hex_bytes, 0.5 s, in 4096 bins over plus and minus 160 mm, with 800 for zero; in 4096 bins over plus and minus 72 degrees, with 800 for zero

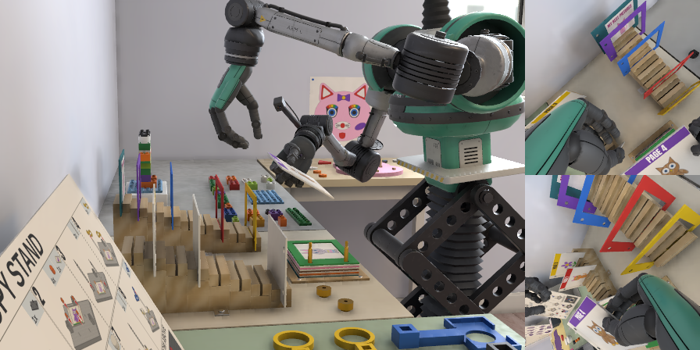R 56 198 1249, 3 -4 -100, -64 77 -5, 0, tips 16 41 124, 20 55 125, 5 53 125, -12 51 122, -27 51 109. L -22 128 1139, 50 86 12, 86 -51 1, 14, tips 15 -33 124, 20 -62 126, 4 -60 125, -12 -61 122, -28 -60 109. Base. Camera 391, 0 17 98, 100 -1 0

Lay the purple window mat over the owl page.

5A88B77C17627CEA2FFE7800800800800800800800800800800800800800800800AB234B66AA217C07A3D8F8008008008068117FC8007F48008008008008007D7800800800800
